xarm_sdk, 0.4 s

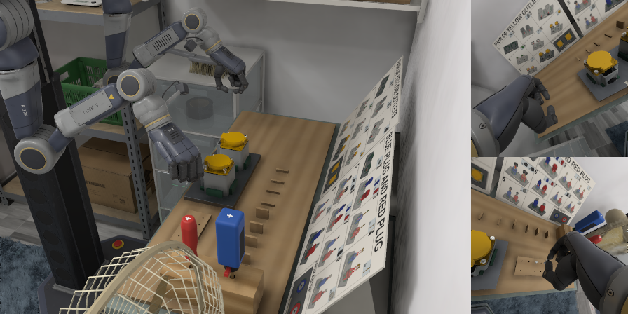R 444 -167 148, 0 0 -100, 93 -37 0, 0, tips 17 35 107, 19 54 109, 7 43 70, -10 41 62, -21 40 56. L 400 260 163, 0 0 -100, -100 0 0, 6, tips 18 -32 107, 18 -62 108, 6 -44 74, -10 -40 66, -22 -39 59. Base. Camera 817 -887 743, -28 78 -55, 95 33 -1
right.set_servo_cartesian([443.9, -167.2, 148.5, -180.0, 0.1, 68.0])
right.set_gripper_position(0)
right.move_thumb(17.1, 35.4, 106.6)
right.move_index(18.7, 53.9, 108.6)
right.move_middle(6.8, 43.2, 70.4)
right.move_ring(-9.5, 41.1, 62.4)
right.move_little(-20.9, 40.1, 56.2)
left.set_servo_cartesian([399.8, 260.4, 162.5, 179.8, -0.1, -89.8])
left.set_gripper_position(57)
left.move_thumb(17.7, -31.7, 106.7)
left.move_index(18.0, -62.3, 107.9)
left.move_middle(6.2, -43.8, 74.0)
left.move_ring(-9.9, -40.4, 66.2)
left.move_little(-21.7, -39.4, 59.1)
base.move(0.0, 0.0, 0.0)

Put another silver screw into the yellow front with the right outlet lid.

right.set_servo_cartesian([455.9, -107.7, 155.2, -179.8, 0.3, 85.6])
right.set_gripper_position(3)
right.move_thumb(17.2, 37.9, 105.6)
right.move_index(18.7, 51.8, 107.5)
right.move_middle(6.7, 43.2, 70.3)
right.move_ring(-9.6, 41.1, 62.3)
right.move_little(-20.6, 40.1, 56.1)
left.set_servo_cartesian([399.5, 260.5, 162.6, 179.8, -0.1, -89.8])
left.set_gripper_position(56)
left.move_thumb(17.6, -31.7, 106.7)
left.move_index(18.0, -62.2, 107.8)
left.move_middle(6.1, -44.0, 74.2)
left.move_ring(-9.9, -40.5, 66.4)
left.move_little(-21.7, -39.4, 58.7)
base.move(0.0, 0.1, 0.0)
